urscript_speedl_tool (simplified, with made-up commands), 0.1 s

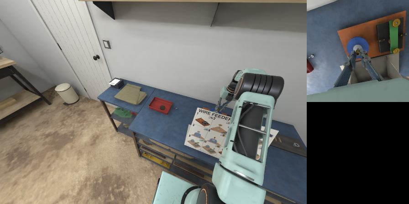R 513 603 526, 0 100 1, 91 0 -40, 17. Base. Camera 1544, 0 71 70, 100 0 0

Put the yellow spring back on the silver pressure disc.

speedl(in_tool([0.000, 0.000, 0.021, 0.00, 0.00, 0.00]), a=5)
rq_move(255)
set_base([0.000, 0.000, 0.00])
